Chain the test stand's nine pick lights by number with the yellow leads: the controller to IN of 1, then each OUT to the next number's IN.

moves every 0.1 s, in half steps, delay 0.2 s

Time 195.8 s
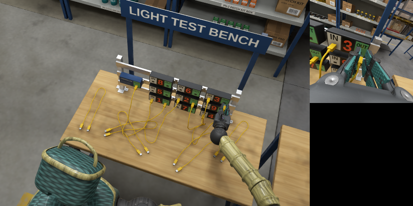C558 R601871473530532590595500468015e619814312

R497502511
R498500510503498501500e498510505
R498500510
R501498511
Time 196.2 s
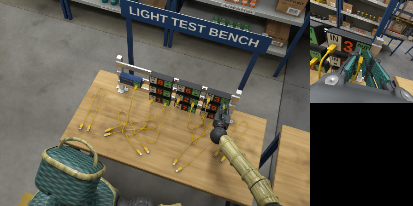C558 R601872475529531591595501469015e619815313

R504498516
R506498520
R506498524
R508498529
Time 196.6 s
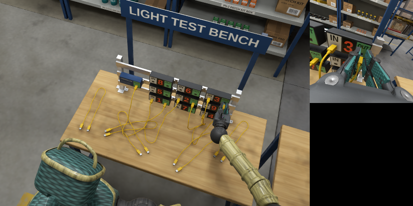C558 R601872475528533590595502469015e619816314

R509500534
R509500536
R509500534
R509500534
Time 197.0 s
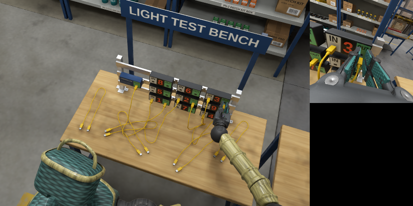C558 R601872476529533590595502469016e619816315

R509500536
R510500537
R511502539
hold
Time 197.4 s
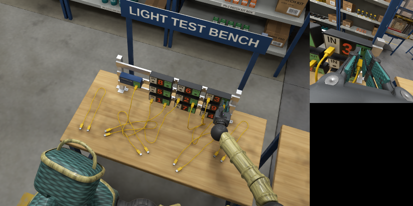C558 R602871478529534590595502469016e619817317

R506502524
R506502511
R504500507
R500500504
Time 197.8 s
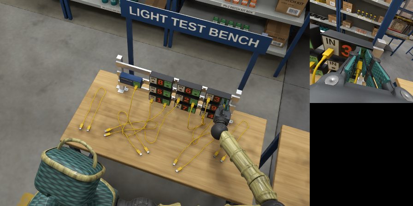C558 R602872480528532590595502469015e619817318

R498500501
R497500499
hold
hold
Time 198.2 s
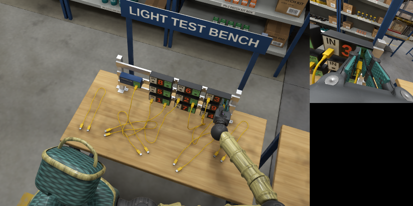C558 R602872480528531591595502470015e619817317

hold
hold
R498498496
hold
hold
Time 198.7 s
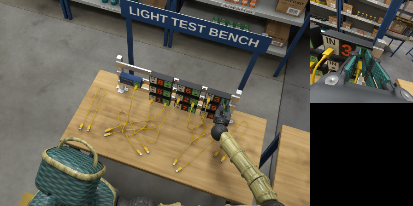C558 R602872479528531591595502470015e619817317

hold
R490500480
R482502457
R478508435
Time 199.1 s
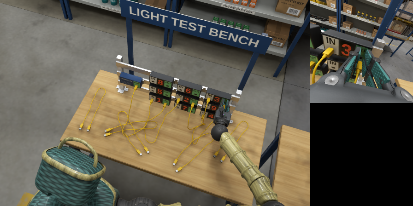C558 R602872479528531591595502470015e619817317

R475522425
R484558438
R498594456500502500500
R509616470
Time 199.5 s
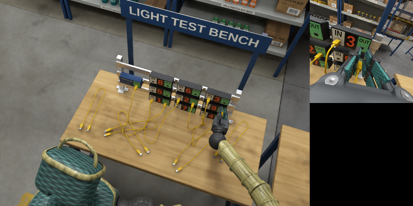C558 R597876464529531591595502469015e619813307

R513620477499502498500
R511618478499502498500
R511614478499504498500e495544530
R510608481
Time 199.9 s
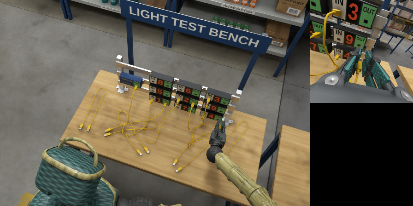C558 R600901458530531590595501468015e619819312

R511618478
R506602481
R507574487497502499500
R503556492
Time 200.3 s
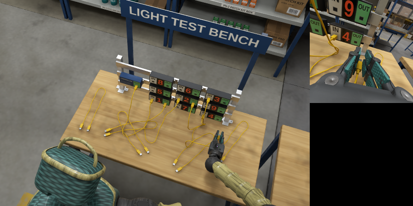C558 R602925453532530590594500467015e617828318

R500542496500502500500
R497530499
R498518501
R500506500
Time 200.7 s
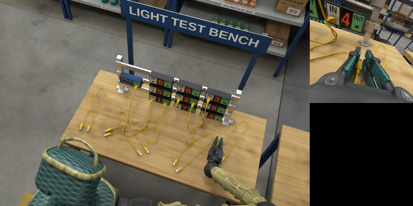C558 R603937451533531589594500466015e616833322

R500502500
hold
hold
hold
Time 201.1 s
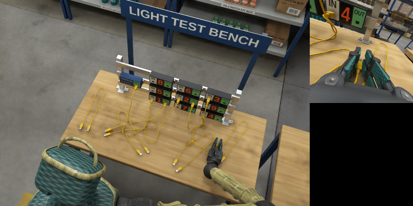C558 R603939452533531589594500466015e616834322

hold
R497498499500500500510
hold
hold
hold
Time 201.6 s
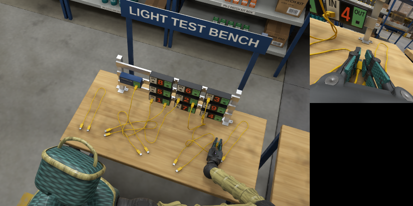C558 R603939452533531589594500466020e616834322

hold
R499500498
R498500496
R493498490
R490498485
R492498484
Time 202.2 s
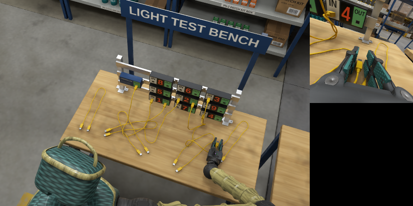C558 R603939451533531589594500466025e616834322

R491498487
R494500492
R497500495
hold
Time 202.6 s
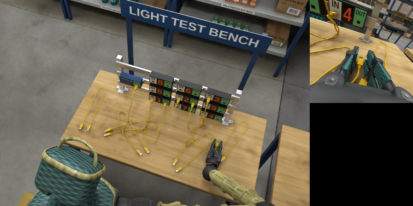C558 R601938448533531589594500466025e616833321

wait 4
R498500501
hold
R498498501
hold
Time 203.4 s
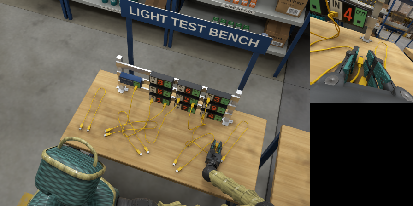C558 R601939448533531589594500466025e616833321

hold
R500498500492500502500
R502496499487500505500
R500494500487500505500
hold
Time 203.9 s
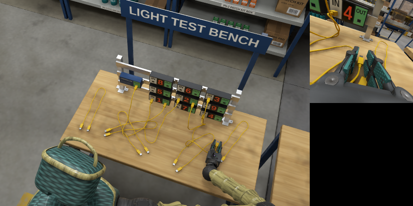C558 R601938448532536588594500465025e617831320

R499498498496500502500
R500498500496500502500
R500498500
hold
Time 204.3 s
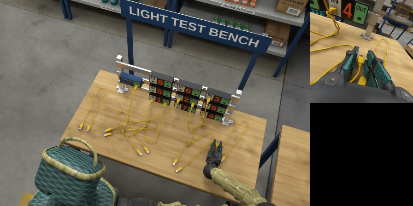C558 R601938448531541586594500466025e617830319

hold
hold
R500498500500500500475
hold
hold
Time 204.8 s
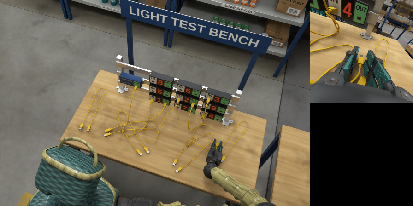C558 R601938448531541586594500466024e617830319

hold
hold
hold
R497472499
R496442502
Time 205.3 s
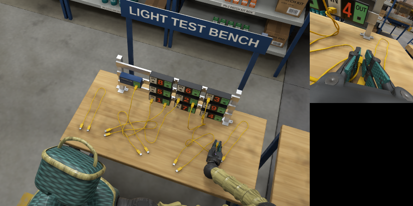C558 R601938448531541586594500466015e617830319

R495420507502500499500
R493406513
R491394518504500498500
R490388521
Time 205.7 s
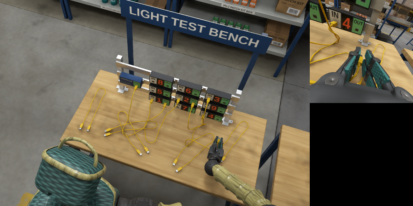C558 R601922449532540586594500465015e618822314

R490386523505498497500
R490384525505498497500
R489388526506500499500
R488392529506500499500
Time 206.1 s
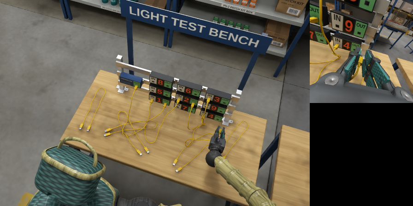C558 R599897454532537587594500466015e619815307

R491400530505500497500
R493414531505500497500
R501440540
R508466550
